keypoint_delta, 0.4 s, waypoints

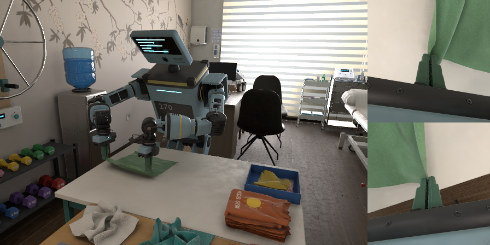R -394 560 1253, 0 100 -5, -47 -4 -88, 2. L -156 561 1128, -3 100 -4, 45 5 89, 2. Base. Camera 1420, 0 28 96, 100 -2 0

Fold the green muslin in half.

R498469498502499505498499497 L499469498503500504499500496
